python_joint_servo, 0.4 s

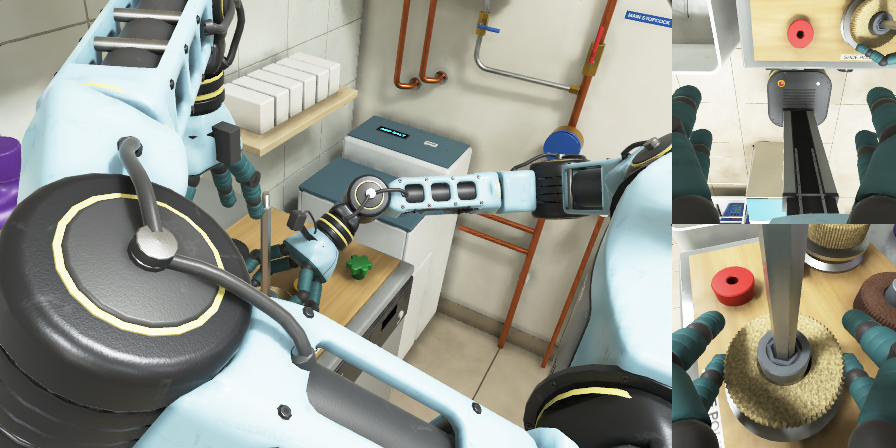R joints 38 48 -54 97 -78 41 -144, 520 -70 80, 27 82 -50, 95 -32 0, 82, tips 19 -49 131, 19 49 131, -19 50 131, -19 -50 131. L joints 124 30 -101 89 -61 97 -32, 464 106 334, 0 0 -100, 0 -100 0, 112, tips 19 66 131, 19 -66 131, -19 -66 131, -19 66 131. Torso joints 730. Base. Camera 130 452 678, 39 -72 -57, -85 -51 7
right.servo_j([0.657, 0.833, -0.935, 1.696, -1.366, 0.721, -2.520])
right.gripper.move(0.082)
right.move_thumb(0.019, -0.049, 0.131)
right.move_index(0.019, 0.049, 0.131)
right.move_middle(-0.019, 0.050, 0.131)
right.move_ring(-0.019, -0.050, 0.131)
left.servo_j([2.169, 0.519, -1.768, 1.553, -1.059, 1.692, -0.557])
left.gripper.move(0.112)
left.move_thumb(0.019, 0.066, 0.131)
left.move_index(0.019, -0.066, 0.131)
left.move_middle(-0.019, -0.066, 0.131)
left.move_ring(-0.019, 0.066, 0.131)
torso.move(0.730)
base.move(0.000, 0.000, 0.000)

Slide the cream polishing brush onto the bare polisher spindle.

right.servo_j([0.658, 0.832, -0.936, 1.694, -1.369, 0.722, -2.518])
right.gripper.move(0.108)
right.move_thumb(0.019, -0.062, 0.132)
right.move_index(0.019, 0.065, 0.131)
right.move_middle(-0.019, 0.051, 0.136)
right.move_ring(-0.019, -0.051, 0.136)
left.servo_j([2.168, 0.518, -1.768, 1.551, -1.060, 1.692, -0.558])
